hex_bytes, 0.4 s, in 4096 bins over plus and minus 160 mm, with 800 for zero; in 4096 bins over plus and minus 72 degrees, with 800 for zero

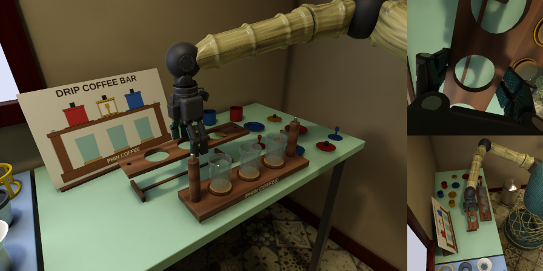R -51 332 601, 0 100 1, 57 0 -82, 87. Camera 433, -2 45 89, 100 3 0

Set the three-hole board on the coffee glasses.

97D9CA4237FE7FA816504
